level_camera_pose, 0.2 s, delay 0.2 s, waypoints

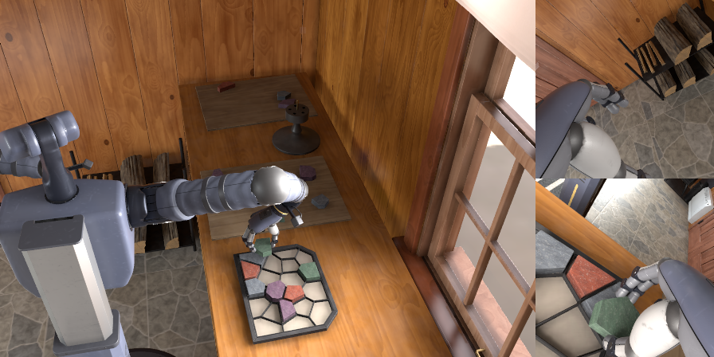R -20 1248 1162, 0 100 0, -98 0 -19, 46, tips 15 15 124, 24 75 126, 6 76 126, -10 42 56, -22 42 51. L -651 1198 1342, 0 100 0, 32 0 -95, 85, tips 15 3 125, 24 -97 125, 6 -97 126, -10 -40 66, -21 -39 59. Base. Camera 2143, 0 64 76, 100 0 0
R495812541500600500402500481046t500500500i500500500m500500500r500500500l500500500 L337799586500600500532500405085t500500500i500500500m500500500r500500500l500500500 B500500500

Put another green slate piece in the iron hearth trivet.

R498813529500600499432500427032t501514498i499493499m500493499l501499501 L337799586500600500533500406085t500501500l501500499
